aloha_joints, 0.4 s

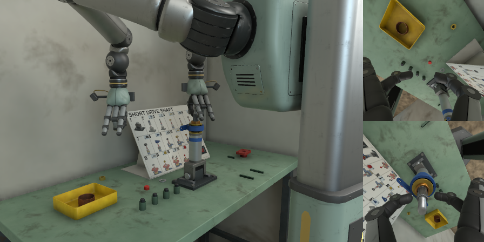R joints 118 10 -114 109 -64 20 20, 448 -10 261, -1 -1 -100, -98 22 1, 41, tips 0 -30 129, 23 98 133, 0 28 130, -23 103 129. L joints 121 47 -130 112 -67 14 -65, 492 281 233, -1 -1 -100, 81 -59 0, 39, tips 0 30 129, 23 -103 129, 0 -28 131, -23 -103 129. Torso joints 751. Base. Camera -437 635 423, 83 -54 -16, -55 -84 0
[2.111, 0.815, -2.261, 1.956, -1.177, 0.240, -1.136, 0.31, 0.000, 0.030, 0.129, 0.023, -0.103, 0.129, 0.000, -0.028, 0.131, -0.023, -0.103, 0.129, 2.053, 0.183, -1.991, 1.910, -1.116, 0.350, 0.355, 0.32, 0.000, -0.030, 0.129, 0.023, 0.098, 0.133, 0.000, 0.028, 0.130, -0.023, 0.103, 0.129, 0.751, 0.000, 0.000, 0.000]

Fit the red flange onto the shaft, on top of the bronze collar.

[2.111, 0.815, -2.261, 1.956, -1.177, 0.240, -1.136, 0.31, 0.000, 0.029, 0.129, 0.023, -0.102, 0.130, 0.000, -0.028, 0.131, -0.023, -0.102, 0.129, 2.060, 0.183, -1.985, 1.907, -1.123, 0.361, 0.353, 0.33, 0.000, -0.031, 0.129, 0.023, 0.102, 0.129, 0.000, 0.029, 0.130, -0.023, 0.102, 0.130, 0.751, 0.000, 0.000, 0.000]
